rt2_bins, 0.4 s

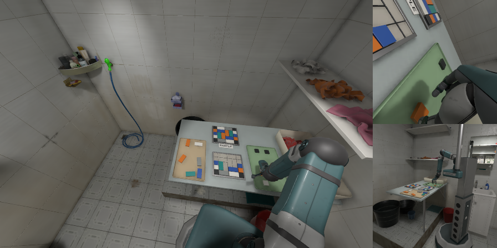R 579 -83 907, 11 -36 -93, 95 32 -1, 27, tips 15 18 125, 15 76 126, 6 44 74. Base. Camera 8 212 1790, 58 34 -74, 50 -86 0

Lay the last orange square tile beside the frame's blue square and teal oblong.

0 130 117 123 121 122 128 184 128 128 128 128 128 128 128 128 128 128 128 128
